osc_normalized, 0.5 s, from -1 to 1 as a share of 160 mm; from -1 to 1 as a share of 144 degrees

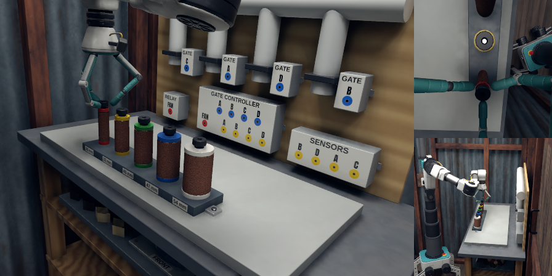R 462 -194 972, 0 0 -100, -57 82 0, 32, tips 0 -23 168, 20 11 168, -20 11 167. Base. Camera -221 -640 1196, 91 24 -32, 28 -96 7

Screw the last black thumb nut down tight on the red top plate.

[0.003, 0.001, 0.011, 0.000, 0.000, -0.010, 0.74, 0.000, 0.031, 0.000, -0.026, -0.019, 0.001, 0.024, -0.012, 0.001, 0.000, 0.000, 0.000]
